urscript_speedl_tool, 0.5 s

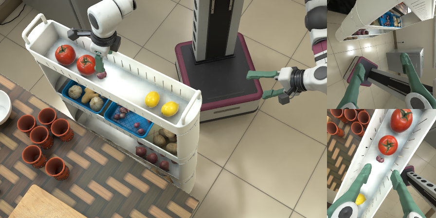R -231 958 620, -20 98 4, 28 1 96, 50. L 243 1074 578, -74 62 26, -56 -78 27, 90. Camera 1985, -5 90 42, 100 5 0

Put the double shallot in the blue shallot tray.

speedl(in_tool([0.019, -0.011, 0.066, -0.03, 0.03, 0.04]), a=5) # right
rq_move(128) # right
speedl(in_tool([0.000, 0.000, 0.000, 0.00, 0.00, 0.00]), a=5) # left
rq_move(26) # left
